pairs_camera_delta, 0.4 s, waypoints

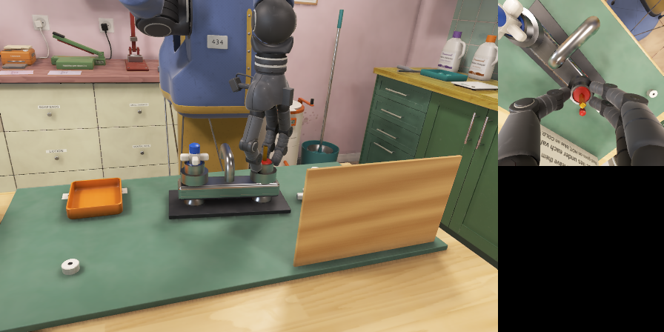R 31 -17 750, -5 90 44, 55 -34 76, 31, tips 0 -29 177, 15 24 178, -15 26 179. Base. Camera 410, 6 -91 -41

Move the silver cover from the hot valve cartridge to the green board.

position x=+2 y=-27 z=-12 rotation rx=-0.1 ry=-0.3 rz=+0.2 grip=-15 thumb thumb_x=+0 thumb_y=+9 thumb_z=-3 index index_x=+0 index_y=-4 index_z=-2 middle middle_x=+0 middle_y=-7 middle_z=-2 | base forward=+0 left=+0 turn_left=+0.0
